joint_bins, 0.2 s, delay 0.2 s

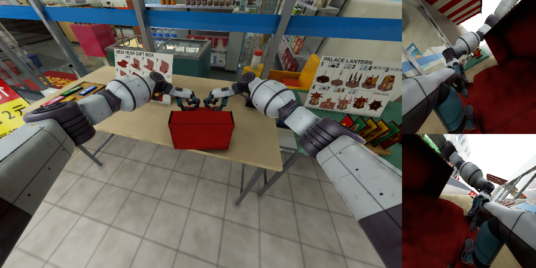R joints 95 26 -62 53 120 -70 -79, 892 -64 836, 1 38 -93, 2 92 38, 11, tips 25 36 131, 26 81 133, 9 54 85. L joints 104 27 -83 52 139 -65 -86, 890 53 836, -1 -38 -92, 1 92 -38, 11, tips 25 -36 131, 26 -81 133, 9 -54 85. Torso joints 395. Base. Head 0 48. Camera 227 0 1344, 67 0 -74, 0 -100 0

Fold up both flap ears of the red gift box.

127 124 129 119 129 126 123 4 128 131 128 129 126 127 128 128 128 126 123 130 118 129 123 124 0 129 125 127 129 130 127 128 128 128 128 128 128 128 128 128
